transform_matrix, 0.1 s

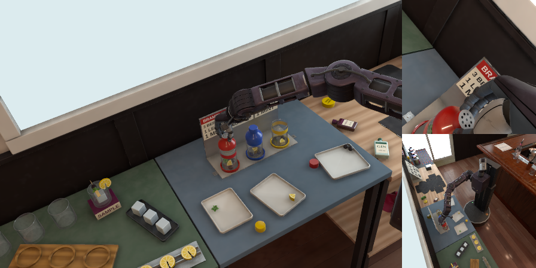R 672 29 143, 0 0 -100, 100 -6 0, 21, tips 13 22 105, 20 55 106, 5 55 105, -9 36 47, -18 35 43. Base. Camera -58 633 966, 63 -44 -64, -66 -74 -14
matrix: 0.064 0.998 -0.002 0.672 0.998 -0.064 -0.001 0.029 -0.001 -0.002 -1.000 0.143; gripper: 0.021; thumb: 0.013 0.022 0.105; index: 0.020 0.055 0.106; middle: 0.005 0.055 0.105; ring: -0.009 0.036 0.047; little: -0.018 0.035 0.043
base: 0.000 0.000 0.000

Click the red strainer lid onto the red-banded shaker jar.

matrix: 0.064 0.998 0.021 0.672 0.998 -0.064 -0.006 0.029 -0.005 0.022 -1.000 0.139; gripper: 0.006; thumb: 0.015 0.035 0.102; index: 0.019 0.047 0.103; middle: 0.005 0.051 0.104
